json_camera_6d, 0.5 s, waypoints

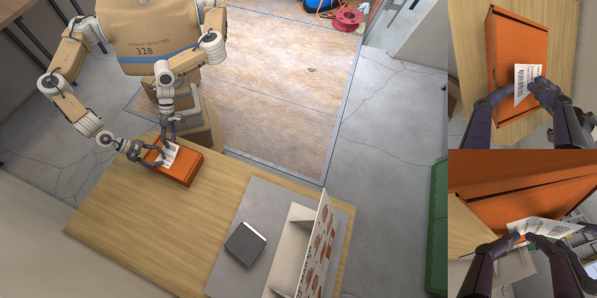R -270 47 968, 77 36 52, 39 -92 5, 7, tips 0 -11 146, 0 12 146. L -237 -24 973, -4 88 47, -34 43 -84, 18, tips 0 17 146, 0 -18 147. Base. Camera 1833, -4 -44 -90
{"right": {"position": [-0.270, 0.047, 0.968], "rotation": [-0.499, -0.164, 0.851, 0.391, -0.919, 0.052], "gripper": 0.007, "thumb": [0.000, -0.011, 0.146], "index": [0.000, 0.012, 0.146]}, "left": {"position": [-0.237, -0.024, 0.973], "rotation": [0.940, 0.192, -0.280, -0.338, 0.434, -0.835], "gripper": 0.018, "thumb": [0.000, 0.017, 0.146], "index": [0.000, -0.018, 0.147]}, "base": [0.000, 0.000, 0.000]}

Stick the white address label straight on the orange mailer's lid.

{"right": {"position": [-0.271, 0.049, 0.972], "rotation": [-0.502, -0.170, 0.848, 0.393, -0.918, 0.049], "gripper": 0.018, "thumb": [0.000, -0.022, 0.149], "index": [0.000, 0.013, 0.146]}, "left": {"position": [-0.236, -0.027, 0.973], "rotation": [0.940, 0.192, -0.281, -0.338, 0.437, -0.833], "gripper": 0.017, "thumb": [0.000, 0.016, 0.146], "index": [0.000, -0.017, 0.147]}, "base": [0.000, 0.000, 0.000]}
